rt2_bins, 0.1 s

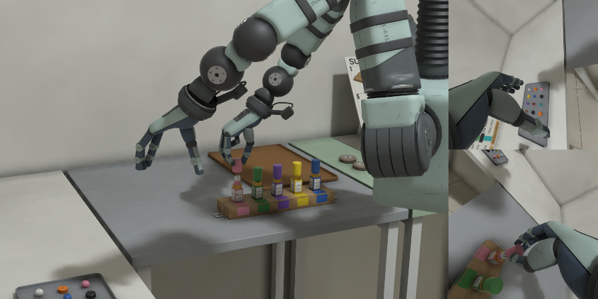R 485 -147 931, 0 -1 -100, 81 59 0, 13, tips 13 26 104, 20 52 105, 5 51 105, -8 36 47. L 433 289 1053, 0 0 -100, -100 0 0, 81, tips 13 10 103, 18 -89 104, 3 -89 105, -11 -90 102. Base. Camera -109 1373 1444, 36 -89 -29, -92 -38 0

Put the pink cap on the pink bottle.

0 128 128 128 128 128 128 254 128 128 128 128 128 128 128 128 128 128 128 128 128 128 128 128 128 128 0 128 128 128 128 128 128 128 128 128 128 128 128 128 128 128
